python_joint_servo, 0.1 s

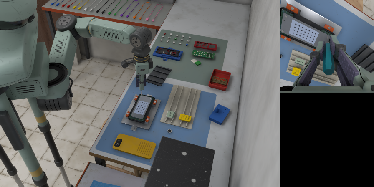R joints -84 101 74 125 72 96 140, 578 123 107, 0 0 -100, 6 100 0, 12. Torso joints 606. Base. Camera 399 -782 926, 14 71 -69, 98 -19 -1
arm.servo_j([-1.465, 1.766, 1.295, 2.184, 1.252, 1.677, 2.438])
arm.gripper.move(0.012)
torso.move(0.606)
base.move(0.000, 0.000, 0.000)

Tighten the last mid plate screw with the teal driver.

arm.servo_j([-1.478, 1.822, 1.324, 2.183, 1.225, 1.622, 1.993])
arm.gripper.move(0.000)
